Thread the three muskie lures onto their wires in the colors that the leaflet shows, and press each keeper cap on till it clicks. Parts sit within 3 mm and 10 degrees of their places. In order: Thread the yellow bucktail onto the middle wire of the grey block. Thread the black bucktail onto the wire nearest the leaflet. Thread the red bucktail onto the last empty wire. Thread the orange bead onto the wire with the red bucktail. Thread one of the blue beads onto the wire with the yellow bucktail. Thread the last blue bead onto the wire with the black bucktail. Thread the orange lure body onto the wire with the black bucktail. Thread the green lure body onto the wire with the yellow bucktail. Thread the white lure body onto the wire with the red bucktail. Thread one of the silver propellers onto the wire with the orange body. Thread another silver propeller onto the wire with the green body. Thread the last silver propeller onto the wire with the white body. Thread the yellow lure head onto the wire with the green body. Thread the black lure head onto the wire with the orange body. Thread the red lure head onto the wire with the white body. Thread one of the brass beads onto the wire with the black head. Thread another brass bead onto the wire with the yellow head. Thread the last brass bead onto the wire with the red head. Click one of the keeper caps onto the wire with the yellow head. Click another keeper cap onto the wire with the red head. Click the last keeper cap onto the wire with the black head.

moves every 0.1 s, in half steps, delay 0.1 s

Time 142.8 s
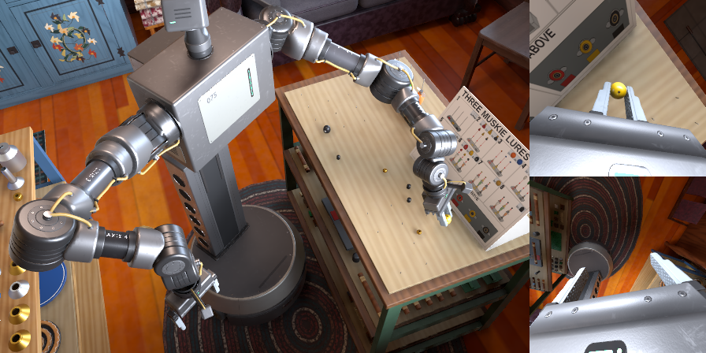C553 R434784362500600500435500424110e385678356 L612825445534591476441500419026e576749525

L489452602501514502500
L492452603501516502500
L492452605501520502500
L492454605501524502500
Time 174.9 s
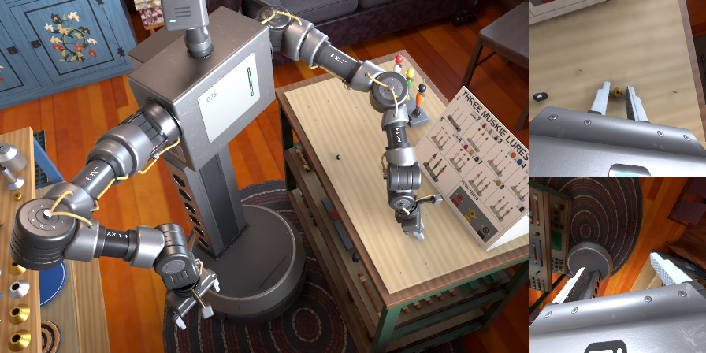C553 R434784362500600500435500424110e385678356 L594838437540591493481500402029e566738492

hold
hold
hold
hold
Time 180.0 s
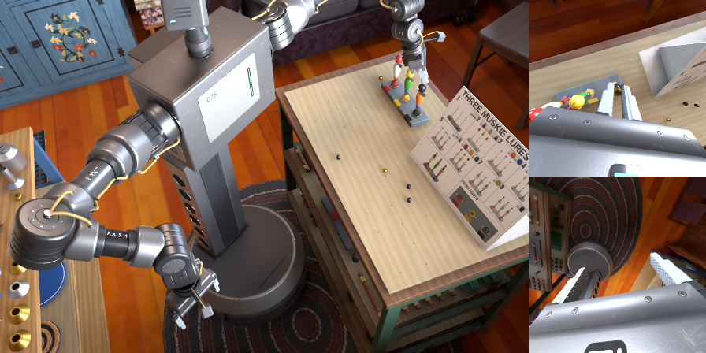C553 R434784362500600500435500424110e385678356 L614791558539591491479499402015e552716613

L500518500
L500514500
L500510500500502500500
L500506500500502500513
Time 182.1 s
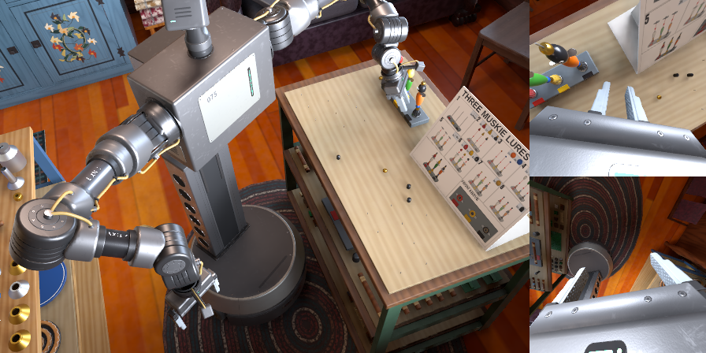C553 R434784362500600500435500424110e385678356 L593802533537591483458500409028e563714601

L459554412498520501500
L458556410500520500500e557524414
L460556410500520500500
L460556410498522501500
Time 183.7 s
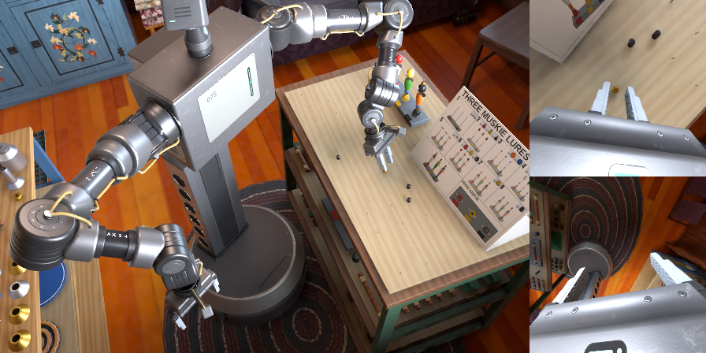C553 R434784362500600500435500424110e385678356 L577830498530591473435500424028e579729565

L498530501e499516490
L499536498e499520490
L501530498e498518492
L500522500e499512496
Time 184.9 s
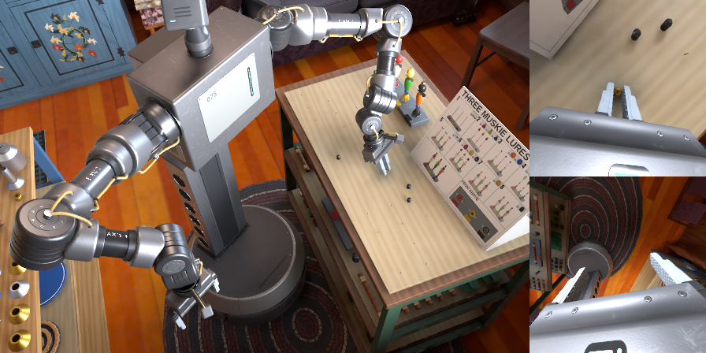C553 R434784362500600500435500424110e385678356 L576838498531591474435500424015e579734563

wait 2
L500492500
L500484500
L506470505
L511458515
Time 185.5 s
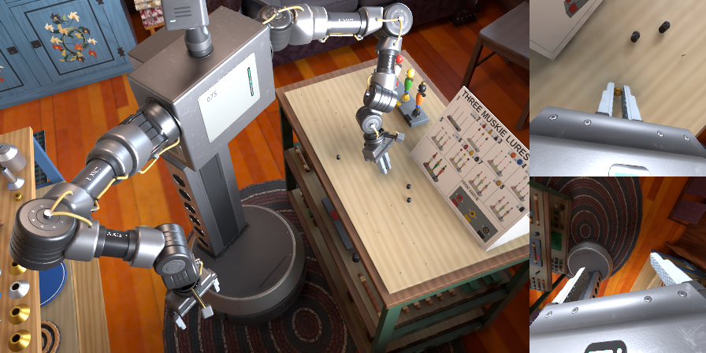C553 R434784362500600500435500424110e385678356 L577834498531591474435500424015e579732564

L531448541
L545446566
L552444582
L548442588
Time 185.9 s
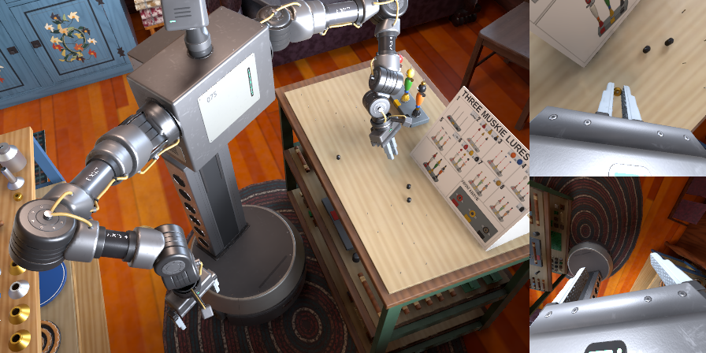C553 R434784362500600500435500424110e385678356 L585823510531591474435500424015e575724581

L543440592
L537442593500502500500
L531442595
L529442596
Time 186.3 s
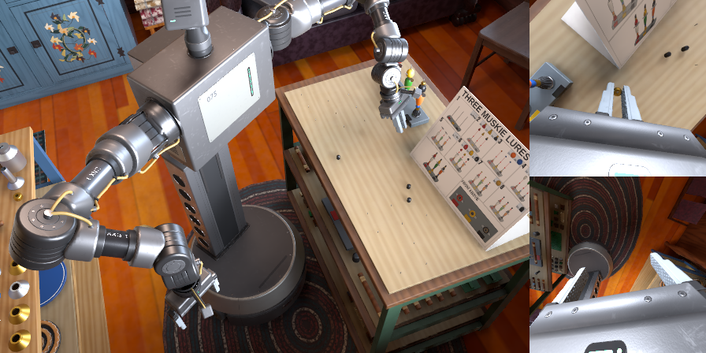C553 R434784362500600500435500424110e385678356 L594809532531591473434500425015e561717602

L525442597
L525444597
L525442597500502500500e425506556
L527442594e433510548
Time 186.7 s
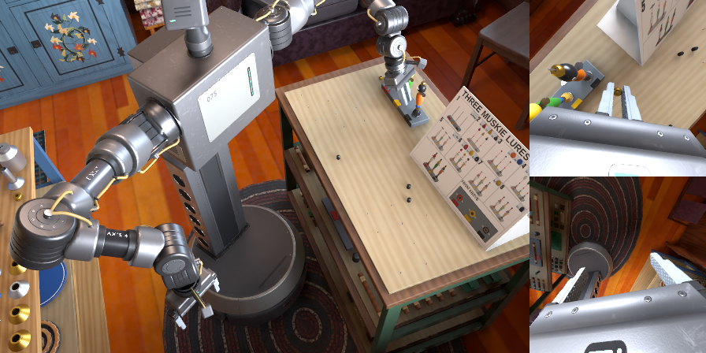C553 R434784362500600500435500424110e385678356 L599799550531591473434500425015e545717618

L525442595e444510536
L527442596e451506530
L527444594e463504522
L524454587502502499500e475500514
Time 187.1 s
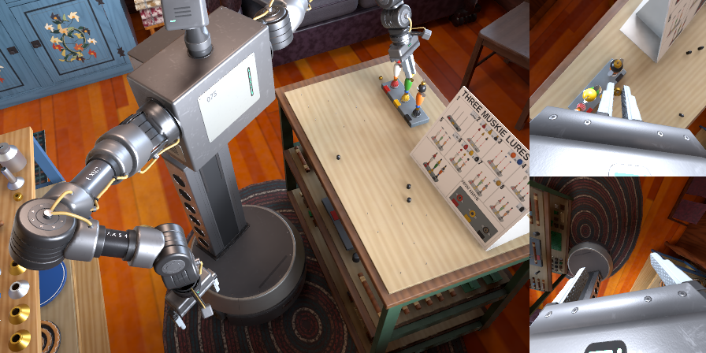C553 R434784362500600500435500424110e385678356 L604787569530591472433499425015e535718624

L517484564e483504507
L511516534e497502503
L506526513
L501518504
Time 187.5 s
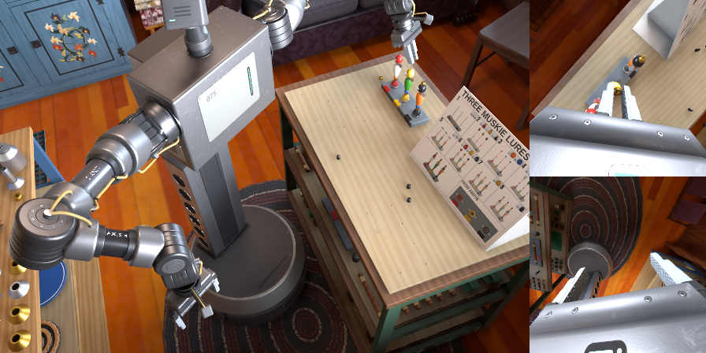C553 R434785362500600500435500424110e385678357 L607787578530591472433500426015e532719626

hold
hold
hold
hold
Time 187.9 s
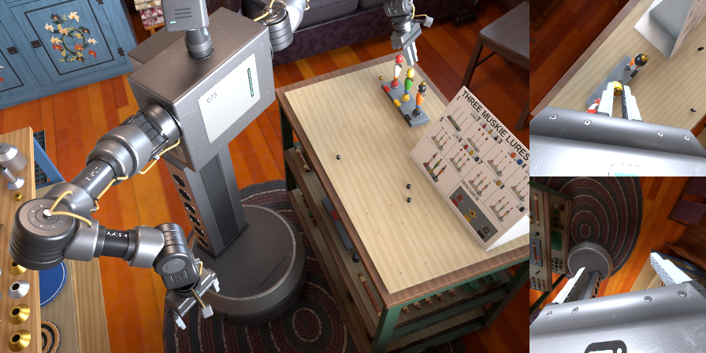C553 R434784362500600500435500424110e385678357 L607788578530591473433500426015e532719626

hold
L501502498
L501504498
L501508498
L502510499
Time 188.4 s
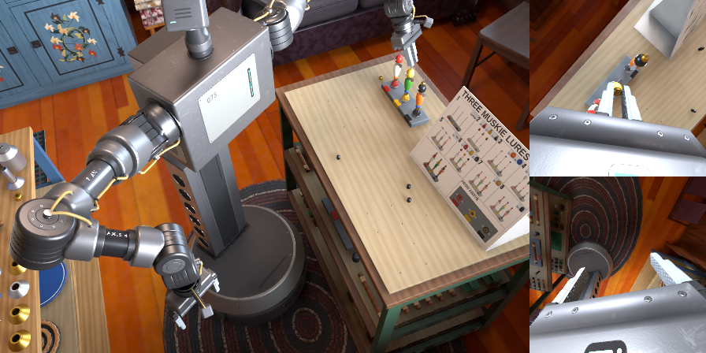C553 R434784362500600500435500424110e385678357 L607789578530591473433500426015e533719625

L500510500
L498508501
hold
hold
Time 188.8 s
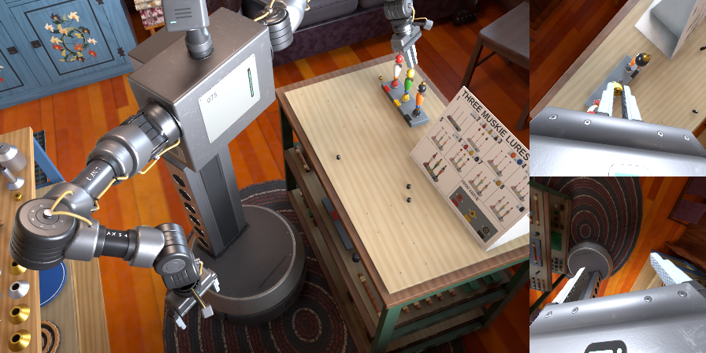C553 R434784362500600500435500424110e385678357 L607790578530591473433500426015e533719625

hold
L500508500
L500516500
L500516500
L500514500
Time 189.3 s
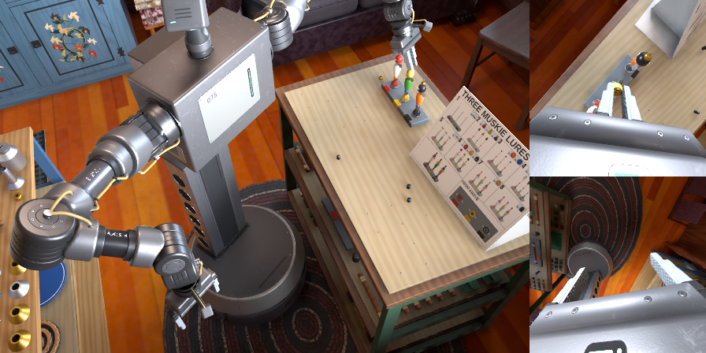C553 R434784362500600500435500424110e385678357 L607793578530591473433500426015e533719625

L500510500
L500506500501500502513
L500502500
hold
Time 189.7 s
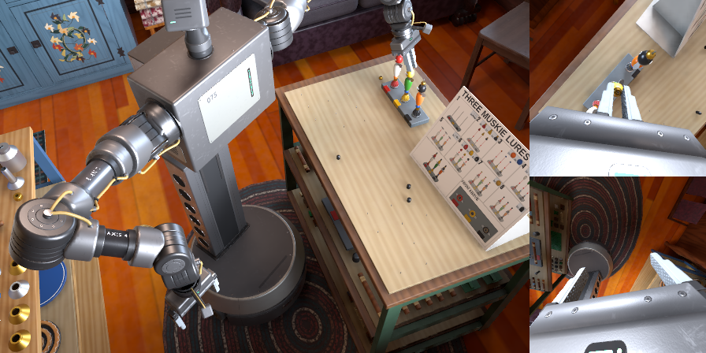C553 R434784362500600500435500424110e385678357 L607794578530592473433500426027e534719625

hold
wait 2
L500494500
L498486501
L494478506
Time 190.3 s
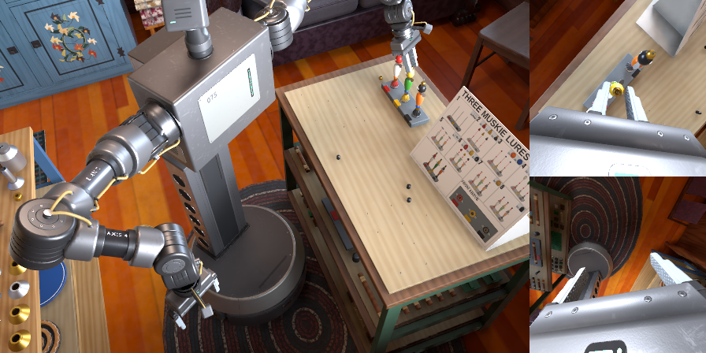C553 R434784362500600500435500424110e385678357 L607793578530592473433500426028e533718625

L483472513
L456478532500492500500e444512523
L431492548500484500500
L420520552498476501500
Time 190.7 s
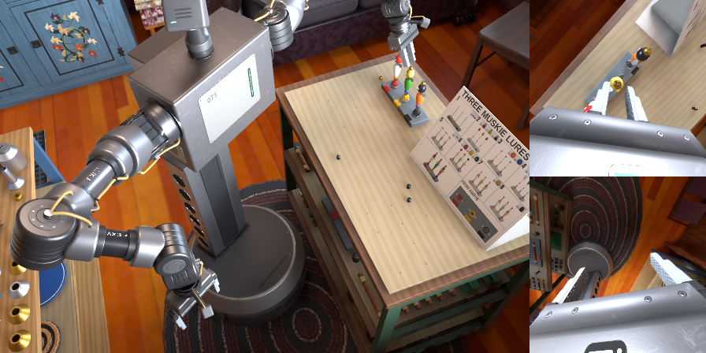C553 R434784362500600500435500424110e385678356 L599789584531591475437500422028e523720630

L421544549500468500500e408526526
L435558547500464500500
L452564548500464500500
L473568556500464500500
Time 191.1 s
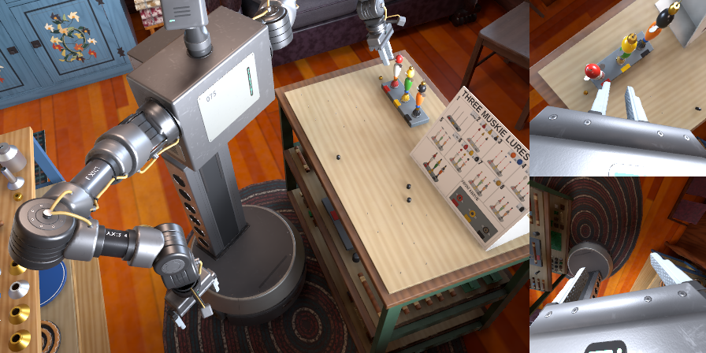C553 R434784362500600500435500424110e385678356 L586798593536591482455500411028e507725634

L491570561500462500500e470536499
L510574568500462500500
L525574570500464500500
L531574568500466500500
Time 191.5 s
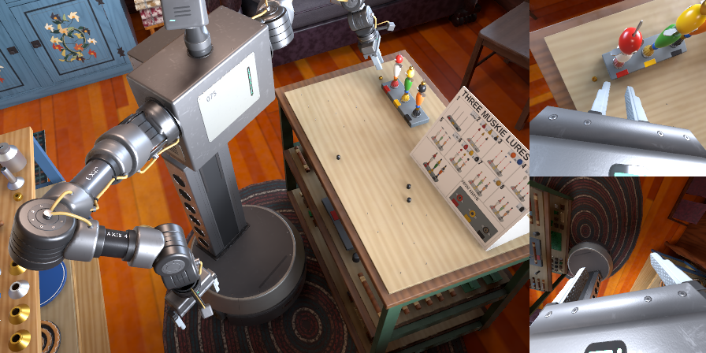C553 R434784362500600500435500424110e385678356 L586813606540591491480499402028e504732633

L531570560502468499500e526536488
L521558540502480499500e517536488
L510544518502490499500
L502526506
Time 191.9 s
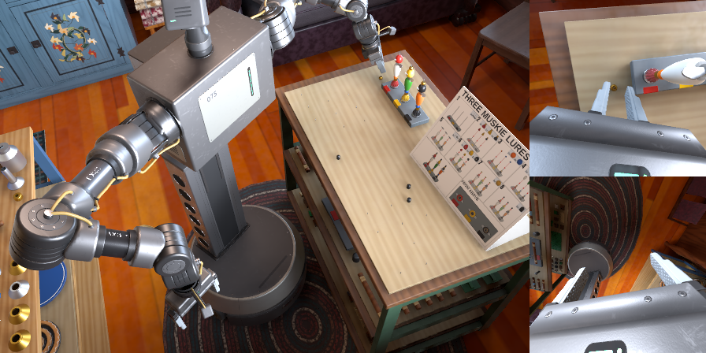C553 R434784362500600500435500424110e385678356 L591828617540592499499500400028e508739631

L500512500
L499504498
hold
L500500500
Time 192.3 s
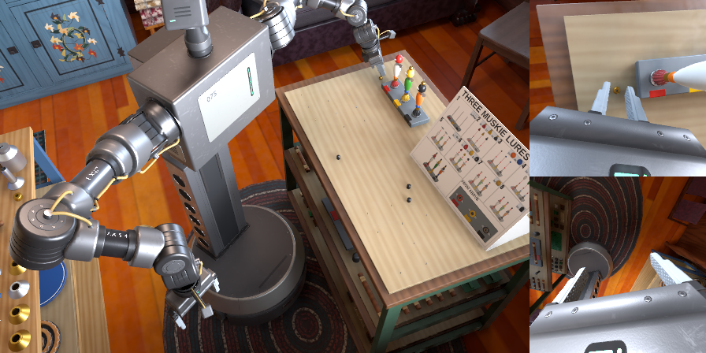C553 R434784362500600500435500424110e385678356 L591830617541591500499500400028e508740630

hold
L500502500
L499514498
L499528498
L501532498
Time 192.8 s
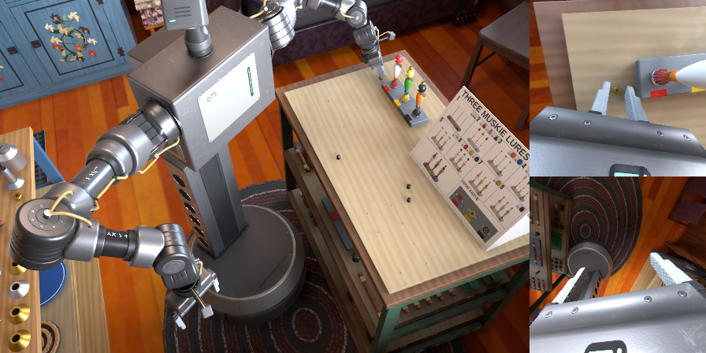C553 R434784362500600500435500424110e385678356 L591833617541591500499500400028e509741630

L501530498498500501500
L499520498
L498512501e497512497
hold
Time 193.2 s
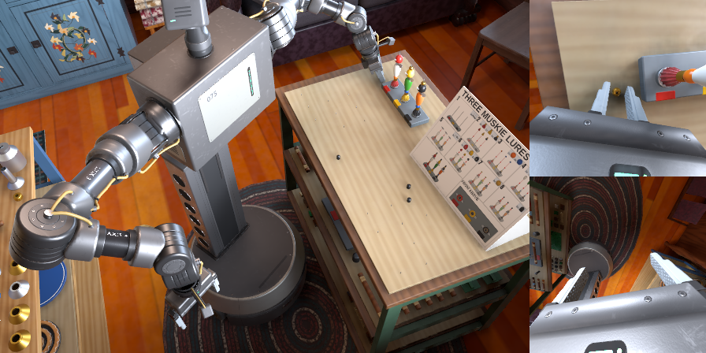C553 R434784362500600500435500424110e385678356 L591837616540592499499499400028e510744629

hold
hold
L500500500500500500484
hold
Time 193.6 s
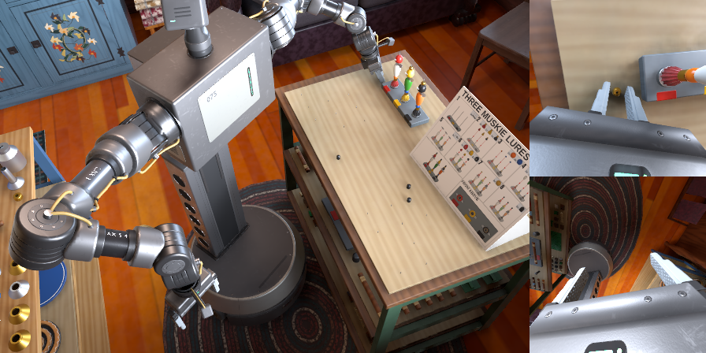C553 R434784362500600500435500424110e385678356 L591837616540592499499499400026e509744629

L500500500
hold
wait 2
L500494500
L500484500
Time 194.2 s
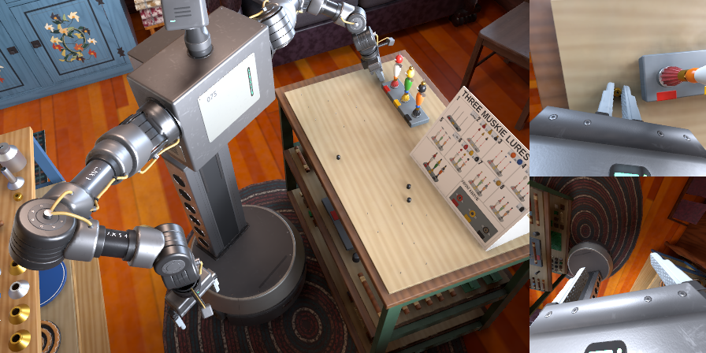C553 R434784362500600500435500424110e385678356 L591837616540591499499499400015e509744629

L500470500
L500456500
L502430499e489468512
L503406495
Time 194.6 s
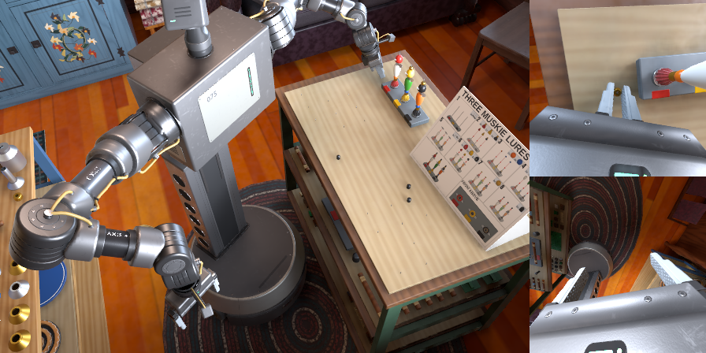C553 R434784362500600500435500424110e385678356 L591830616540591499499499400015e508739631

L505392490
L508390485500502500500e503452510
L514392479e512460505
L518394471e523460501
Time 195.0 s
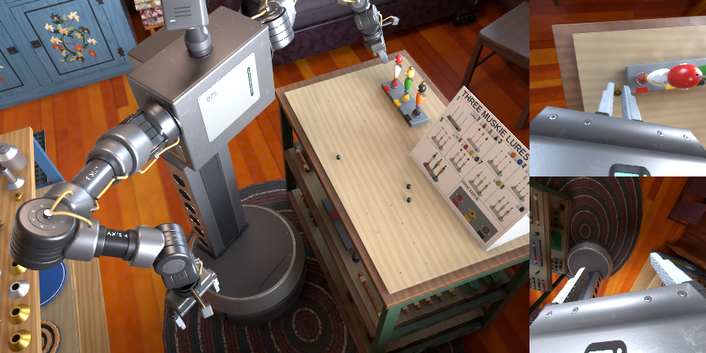C553 R434784362500600500435500424110e385678356 L592808614541591499498500400015e508729633

L522396464501502502500e534456500
L527402458e541450498
L532422448501502502500e552442492
L532448442498504501500e555442487
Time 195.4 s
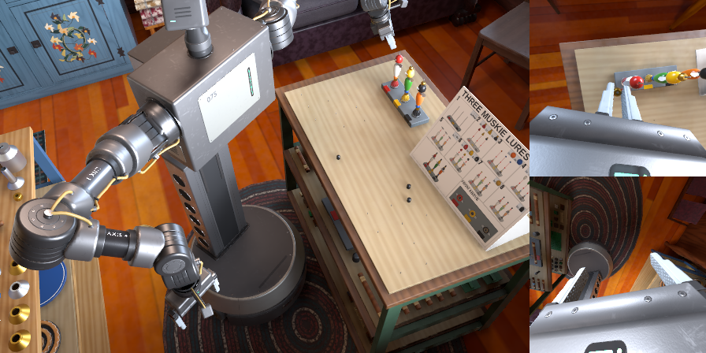C553 R434784362500600500435500424110e385678356 L597787607541591499497500400015e516719632

L524490457
L513524479
L505528496
L500516500
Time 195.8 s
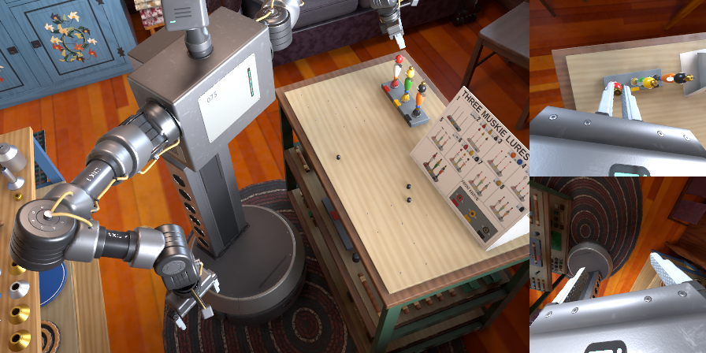C553 R434784362500600500435500424110e385678356 L601786599540592498496499400015e521715631

hold
hold
hold
hold
